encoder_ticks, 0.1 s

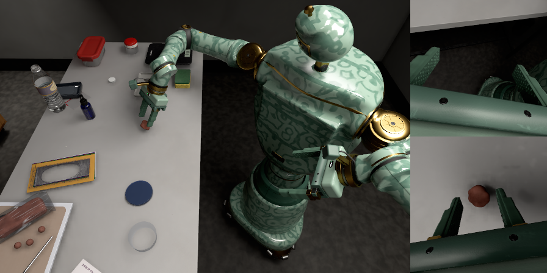R joints 55 84 -37 125 -139 98 17, 459 -408 43, 47 -7 -88, -14 -99 1, 50. L joints 83 58 -37 130 -96 91 -23, 383 134 207, 22 -73 -65, -94 -32 4, 110. Torso joints 312. Camera 788 238 788, -44 -45 -78, -71 70 0
2670,3001,1629,3470,472,3160,2244,50,2995,2712,1625,3522,954,3078,1792,110,312

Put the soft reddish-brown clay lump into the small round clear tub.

2641,2993,1614,3460,458,3117,2266,50,2994,2712,1625,3522,954,3078,1792,110,312
